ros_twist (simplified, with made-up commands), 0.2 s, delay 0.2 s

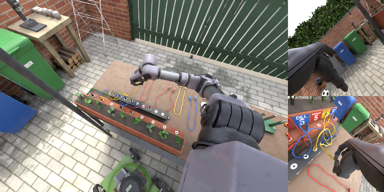R 436 -453 131, -18 -3 -98, 96 22 -18, 0, tips 14 39 108, 21 53 110, 5 44 63, -12 43 56, -28 40 51. L 416 322 138, 55 1 -83, -82 16 -54, 96, tips 15 12 123, 26 -105 124, 5 -106 125, -16 -106 122, -40 -102 103. Base. Head -63 60. Camera 190 -59 782, 23 -44 -87, -89 -45 0

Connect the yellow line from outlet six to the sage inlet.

right_twist: {linear: {x: -0.145, y: 0.231, z: 0.052}, angular: {x: 1.01, y: 0.53, z: -0.20}}
right_gripper: {position: 0.000}
right_thumb: {thumb_x: 0.000, thumb_y: 0.000, thumb_z: 0.000}
right_index: {index_x: 0.000, index_y: 0.000, index_z: 0.000}
right_middle: {middle_x: 0.000, middle_y: 0.000, middle_z: 0.000}
right_ring: {ring_x: 0.000, ring_y: 0.000, ring_z: 0.000}
right_little: {little_x: 0.000, little_y: 0.000, little_z: 0.000}
left_twist: {linear: {x: 0.000, y: 0.000, z: 0.000}, angular: {x: 0.00, y: 0.00, z: 0.00}}
left_gripper: {position: 0.096}
left_thumb: {thumb_x: 0.000, thumb_y: 0.000, thumb_z: 0.000}
left_index: {index_x: 0.000, index_y: 0.000, index_z: 0.000}
left_middle: {middle_x: 0.000, middle_y: 0.000, middle_z: 0.000}
left_ring: {ring_x: 0.000, ring_y: 0.000, ring_z: 0.000}
left_little: {little_x: 0.000, little_y: 0.000, little_z: 0.000}
cmd_vel: {linear: {x: 0.000, y: 0.000}, angular: {z: 0.00}}
head: {pan: 0.00, tilt: 0.00}
